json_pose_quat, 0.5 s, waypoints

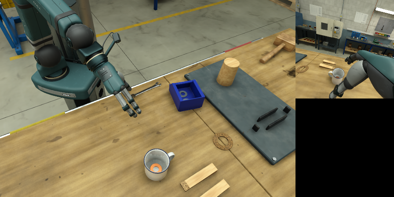R 306 509 254, -15 50 -85, 85 51 15, 96, tips 15 -12 123, 21 106 124, 4 106 125. Camera 703 665 734, -64 -17 -75, -27 96 1
{"arm": {"position": [0.306, 0.509, 0.254], "rotation": [0.191, -0.458, -0.846, -0.192], "gripper": 0.096, "thumb": [0.015, -0.012, 0.123], "index": [0.021, 0.106, 0.124], "middle": [0.004, 0.106, 0.125]}}

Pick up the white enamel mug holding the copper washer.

{"arm": {"position": [0.384, 0.536, 0.139], "rotation": [0.353, -0.566, -0.666, -0.334]}}
